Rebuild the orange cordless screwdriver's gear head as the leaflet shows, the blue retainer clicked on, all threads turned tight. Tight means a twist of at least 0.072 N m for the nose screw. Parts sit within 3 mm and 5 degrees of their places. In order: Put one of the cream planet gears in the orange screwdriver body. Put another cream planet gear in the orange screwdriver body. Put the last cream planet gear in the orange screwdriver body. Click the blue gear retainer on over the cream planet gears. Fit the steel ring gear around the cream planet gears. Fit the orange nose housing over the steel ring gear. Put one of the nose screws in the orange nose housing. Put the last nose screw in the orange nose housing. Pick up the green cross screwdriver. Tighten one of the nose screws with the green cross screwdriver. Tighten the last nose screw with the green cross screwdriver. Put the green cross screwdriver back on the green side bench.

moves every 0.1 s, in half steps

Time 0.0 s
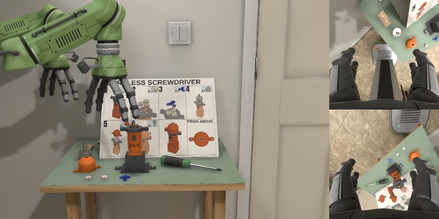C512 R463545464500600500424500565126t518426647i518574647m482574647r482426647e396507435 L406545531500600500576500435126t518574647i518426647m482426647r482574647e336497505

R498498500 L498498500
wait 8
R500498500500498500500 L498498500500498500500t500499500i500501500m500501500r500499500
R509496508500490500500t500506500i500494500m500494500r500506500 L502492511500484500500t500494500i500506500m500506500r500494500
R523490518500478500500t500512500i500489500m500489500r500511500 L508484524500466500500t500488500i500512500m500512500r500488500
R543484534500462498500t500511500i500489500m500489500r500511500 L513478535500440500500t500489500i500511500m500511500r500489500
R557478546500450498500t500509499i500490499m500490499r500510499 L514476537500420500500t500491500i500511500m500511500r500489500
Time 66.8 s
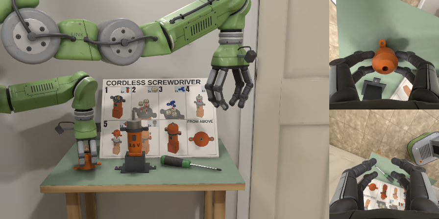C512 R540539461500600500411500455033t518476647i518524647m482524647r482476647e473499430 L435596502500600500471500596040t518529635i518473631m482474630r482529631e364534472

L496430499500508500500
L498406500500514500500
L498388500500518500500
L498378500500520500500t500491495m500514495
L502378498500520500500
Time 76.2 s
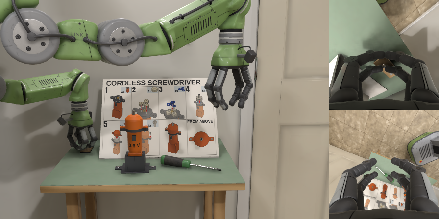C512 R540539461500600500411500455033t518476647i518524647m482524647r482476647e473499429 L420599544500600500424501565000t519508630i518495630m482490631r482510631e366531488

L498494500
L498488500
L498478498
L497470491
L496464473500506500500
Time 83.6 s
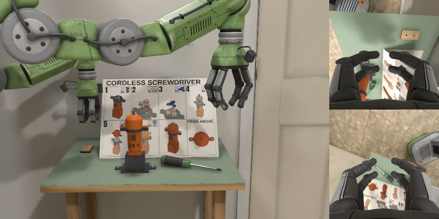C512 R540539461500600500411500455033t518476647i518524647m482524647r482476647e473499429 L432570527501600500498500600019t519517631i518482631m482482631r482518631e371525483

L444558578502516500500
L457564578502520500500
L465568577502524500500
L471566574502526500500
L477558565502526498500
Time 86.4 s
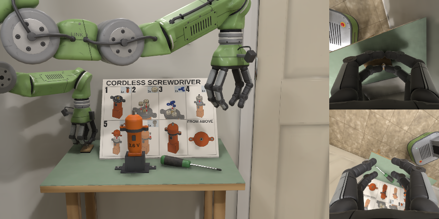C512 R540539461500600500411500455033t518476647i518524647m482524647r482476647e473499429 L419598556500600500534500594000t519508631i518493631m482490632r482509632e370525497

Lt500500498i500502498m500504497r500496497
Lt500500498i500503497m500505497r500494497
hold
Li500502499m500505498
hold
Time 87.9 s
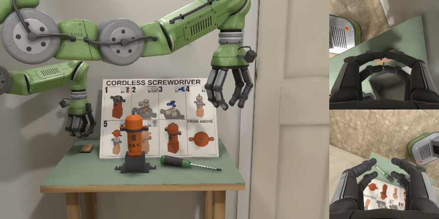C512 R540539461500600500411500455033t518476647i518524647m482524647r482476647e473499429 L418587550500600500546500589000t519508630i518494630m482490632r482509631e368526493

L491416417500560500500
L509410410498568500500
L533412414498572502500
L563420427498572502500
L587428439498572502500
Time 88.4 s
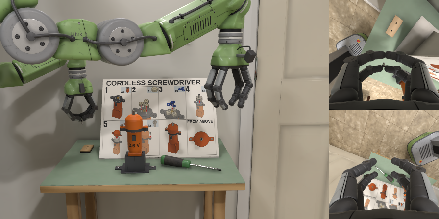C512 R540539461500600500411500455033t518476647i518524647m482524647r482476647e473499429 L427566529500600501589500546000t519508630i518494630m482490632r482509631e366523483

L602434448498572502500
L605438453498572500500
L605438455498570498500
L605436455498570498500
L605436455500572498500
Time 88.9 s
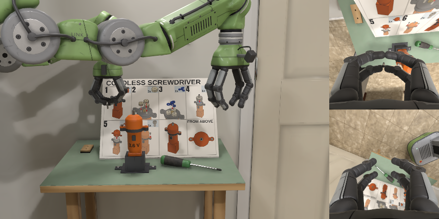C512 R540539461500600500411500455033t518476647i518524647m482524647r482476647e473499429 L455550517499600500599501483000t519508630i518494630m482490632r482509631e385508484

L605438455500572498500
L607440455500570498500
L607448455498570498500
L600484458498570498500
L587528462501570496500
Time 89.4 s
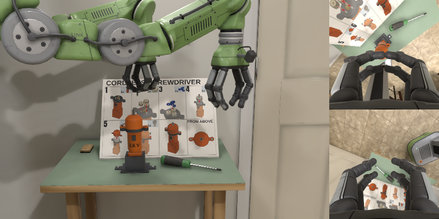C512 R540539461500600500411500455033t518476647i518524647m482524647r482476647e473499429 L482541506498600500569501428000t519508630i518494630m482490632r482509631e408488483

L555570477501572496500
L522588491501572496500
L500582500499570496500
L496562501499566496500
L494542501501554496500
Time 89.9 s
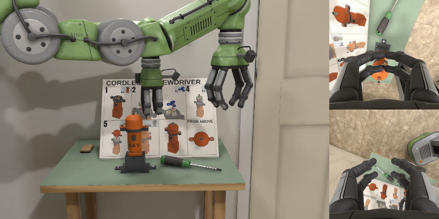C512 R540539461500600500411500455033t518476647i518524647m482524647r482476647e473499429 L488559504499600500514500401000t519508630i518494630m482490632r482509631e413488482

L496526499500536498500
L496514499500518498500
hold
L494502499
L496498501500500500500
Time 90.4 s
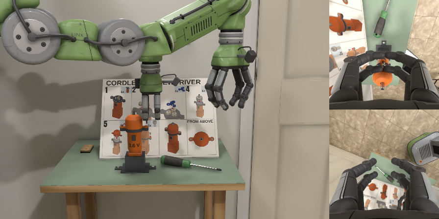C512 R540539461500600500411500455033t518476647i518524647m482524647r482476647e473499429 L488562503500600500502500400000t519508630i518494630m482490632r482509631e413490482

hold
hold
hold
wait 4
L492498497
hold
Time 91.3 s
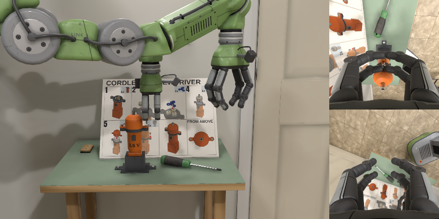C512 R540539461500600500411500455033t518476647i518524647m482524647r482476647e473499429 L488562504500600500502500400000t519508630i518494630m482490632r482509631e413489482

hold
L494496499
hold
hold
hold
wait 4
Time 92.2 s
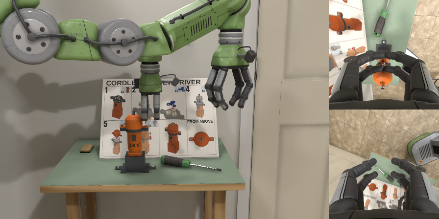C512 R540539461500600500411500455033t518476647i518524647m482524647r482476647e473499429 L487562504500600500502500400000t519508630i518494630m482490632r482509631e413490482

L496502501
L493506503500498502500
L493508503
L496506501
L496506499
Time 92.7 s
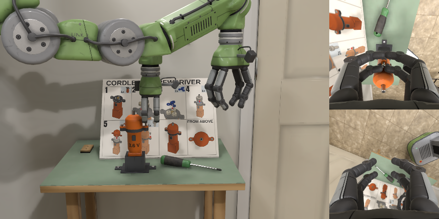C512 R540539461500600500411500455033t518476647i518524647m482524647r482476647e473499429 L487564504499600500503500400000t519508630i518494630m482490632r482509631e414489483

L496502499
L496502497
hold
hold
L494498499
hold
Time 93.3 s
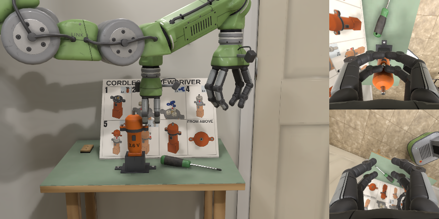C512 R540539461500600500411500455033t518476647i518524647m482524647r482476647e473499429 L487565504499600500503500400000t519508630i518494630m482490632r482509631e414489483

hold
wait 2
L496500499
hold
L494502499
hold
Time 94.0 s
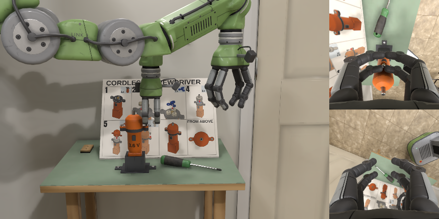C512 R540539461500600500411500455033t518476647i518524647m482524647r482476647e473499429 L487565504499600500503500400000t519508630i518494630m482490632r482509631e414489483

L494502499
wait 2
L494498499
Lt500501500i500499500m500503498r500497498
Lt500504500i500494500m500499498r500502498
Lt500506500i500492501m500496499r500505499
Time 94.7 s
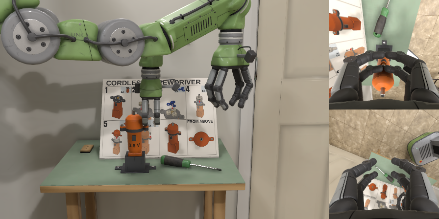C512 R540539461500600500411500455033t518476647i518524647m482524647r482476647e473499429 L487566504499600500503500400001t519509630i518493630m482490631r482509631e414489483

Li500493501m500495500r500506500
hold
Li500498500r500502500
hold
R496500501t500498500i500502500m500502500r500497500 L494496499t500502501i500498500m500499500r500502500
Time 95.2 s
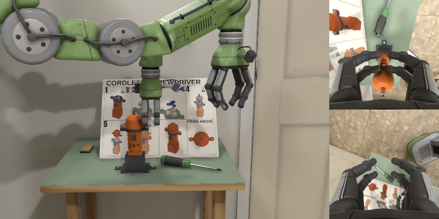C512 R540539461500600500411500455033t518476647i518524647m482524647r482476647e473499429 L487566504499600500503500400013t519514630i518486631m482485631r482515631e414489483

R490508509500494500500t500492500i500507500m500507500r500492500 L494490499t500503501i500497500m500498500r500503500
R483518519500488500500t500493500i500507500m500507500 L494480499t500503500
R474534536500480500500 L496460499
R465548551500474498500 L494442499t500502500i500498500m500498500r500501500
R457564566500470500500 L483420503500498500500t500504500i500496500m500495500r500504500
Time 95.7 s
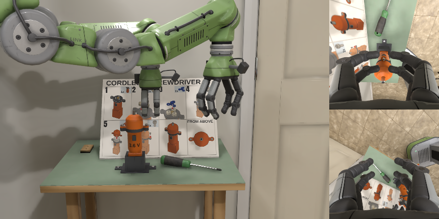C512 R535548470500600500419500441047t518468647i518531647m482531647r482468647e470504432 L487556504499600500503500400020t519518631i518482631m482482631r482518631e413488483

R451572573500468500500 L464414508500494500500i500496500
R449574577500468498500 L430436521500490500500
R447576576500470498500 L396470529500488502500
R449576577500470498500 L374506536500484502500
R448576579502470500500 L370528539500484502500
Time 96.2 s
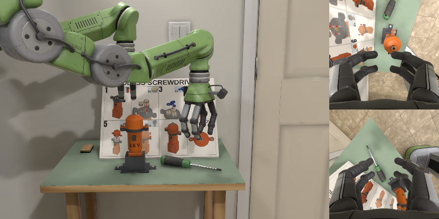C512 R522569490500600499439499421048t518468647i518532647m482532647r482468647e464512440 L465547511501600500513500401026t519521631i518479631m482478631r482521631e396495483

R451572575502470500500 L370542539500484502500
R456566568502468498500 L372542538500484502500
R465552553502468498500 L383540535500482502500
R473538540502470500500 L391536533500482502500
R482524525502476500500 L413530526500484502500
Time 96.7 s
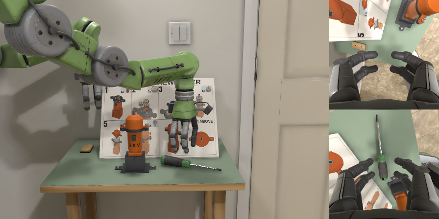C512 R513583505500600499462499407048t518468647i518532647m482532647r482468647e461513448 L435557520501600500527500404026t519521631i518479631m482478631r482521631e372508480

R489516514502484498500 L434522519500484502500
R495508507502490498500 L455516513500488502500
R495504503 L472510508500492502500
L486504502500496502500
hold
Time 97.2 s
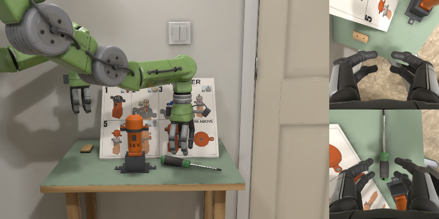C512 R512585506500600500468500405048t518468647i518532647m482532647r482468647e461513449 L427559523500600500535499406026t519521631i518479631m482478631r482521631e365511479

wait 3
L498500500
R498498498
hold
hold
R498504498500502500500
R496512497500504500500
R494532499
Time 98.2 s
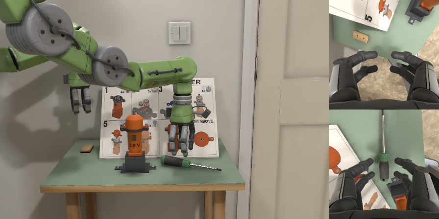C512 R512587506500600500466500406048t518468647i518532647m482532647r482468647e461514449 L427560523500600500535500406026t519521631i518479631m482478631r482521631e365510479

R494546499
R496546499
R498534500t500503500i500497500m500497500r500504500
R498520500t500506500i500495500m500495500r500506500
R498510498i500495500m500495500
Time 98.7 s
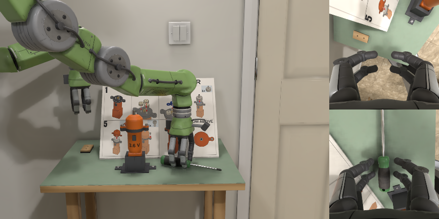C512 R512597506500600499466500406042t518471647i518529647m482529647r482471647e462514451 L427560523500600500535500406026t519521631i518479631m482478631r482521631e365511479

R496504497t500506500i500495500m500495500r500506500
R498500498t500506500i500495500m500495500r500506500
Rt500506500i500495500m500495500r500506500
Rt500506500i500495500m500495500r500506500
Rt500506500i500495500m500499500r500501500
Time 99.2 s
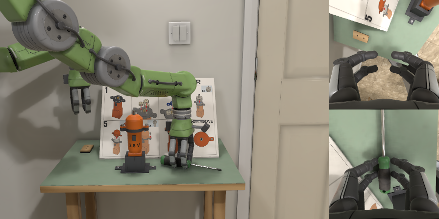C512 R512597506500600500466500406026t518480647i518522647m482524647r482478647e462514451 L427560523500600500535500406026t519521631i518479631m482478631r482521631e365510479

Rt500500499i500495500
Rt500504498i500495498m500494498r500507498
Rt500511496i500486495m500484495r500517494
Rt500518493i500479491m500476491r500525490
Rt500518493i500476490m500473490r500526489
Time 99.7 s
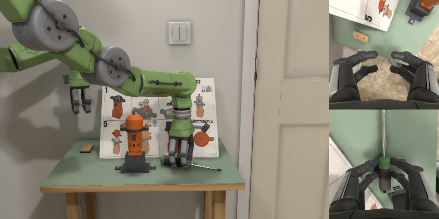C512 R512598506500600500466500406021t518483646i518520646m482523647r482481646e462514451 L427560523500600500535500406026t519521631i518479631m482478631r482521631e365510479

Ri500475489m500473489
hold
hold
R498482498
R498464498
R496438499
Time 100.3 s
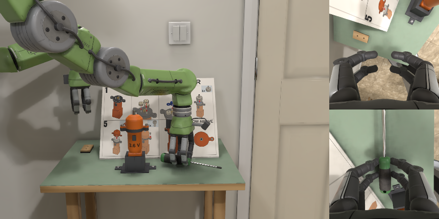C512 R512594506500600500466500406021t518483646i518520646m482523647r482481646e461514450 L427560523500600500535500406026t519521631i518479631m482478631r482521631e365510479

R496418499500502500500 L498496498500496500500t500502500i500498500m500499500r500502500
R496396499507512495500 L498482498500482500500t500503500i500497500m500498500r500503500
R494384499516524490500 L498466500500464500500t500502500
R483380507531540485500 L496452499500438498500
R466388523541554483500 L496442497502414500500
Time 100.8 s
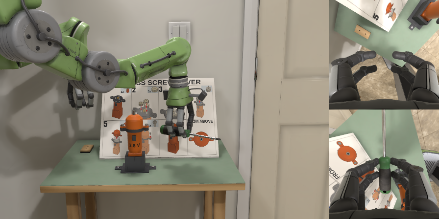C512 R511569507508599511452514413021t518483646i518520646m482523647r482481646e455517443 L427554523501600500558499418032t519524631i518476631m482477631r482524631e365509479

R440412543551562486500 L498438498500402500500e511472508
R423436562557562489500 L502436500500400500500e511460508
R413462573560560494500 L504438503500400500500
R408478578563556496500 L510440502500400500500
R402486577567552501500 L518442503498400500500
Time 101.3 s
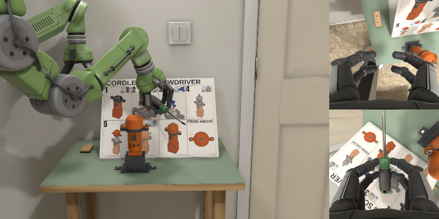C512 R493553524533582546421551466021t518484646i518520646m482523647r482481646e437530432 L428538523501600501600499494032t519524631i518476631m482477631r482524631e368501481

R399488570570548506500 L524446502498400500500
R391492549573544510500 L534448504500400500500
R385498521575540512500 L540456505500402500500
R394504491573532514500 L542466505500406500500
R410508471569524513500 L544474505500412500500
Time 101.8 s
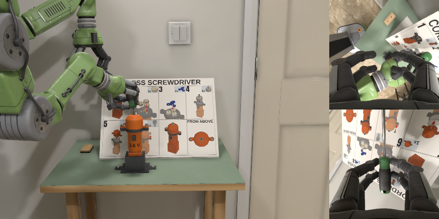C512 R467551534551548571416544531021t518484646i518520646m482523647r482481646e423538415 L437526524500600500568500573032t519524631i518476631m482477631r482524631e377492485

R431510464566518515500 L546480506500416500500
R450510469566514515500 L546484506500420498500
R462512475562510516500 L546490506500418498500
R469508481551506512500e501502480 L543502507500412498500e536494514
R478504486539502511500e501498492 L539514507500410498500e529494511
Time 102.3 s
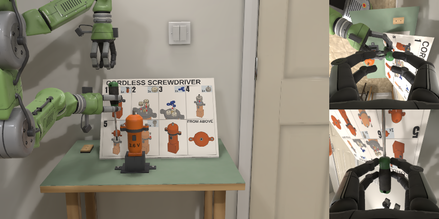C512 R454552527557513581418508556021t518484646i518520646m482523647r482481646e422541400 L450523526500600500499500600032t519524631i518476631m482477631r482524631e388488489

R487502492521500506500 L524518504500426498500e513498504
R493502495 L508518499500448498500e504504501
R494498497502500500500 L500512498500474498500
hold
hold
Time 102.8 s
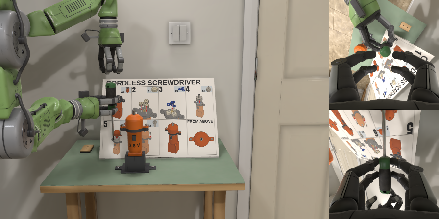C512 R452552526557506582418500557021t518484646i518520646m482523647r482481646e423541398 L453527527500600500460500592032t519524631i518476631m482477631r482524631e389488490

hold
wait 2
L498500498
L500500498
hold
hold
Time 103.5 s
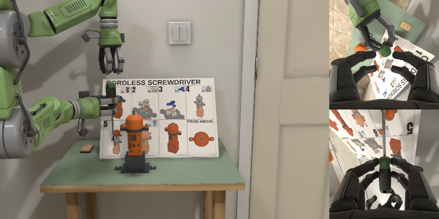C512 R452553526557506582418500557021t518484646i518520646m482523647r482481646e423541398 L454527527500600500460500592032t519524631i518476631m482477631r482524631e390488490

hold
L494506499
L492516499
Rt500516493i500475488r500524490 L494520501
L496522501
L496538499
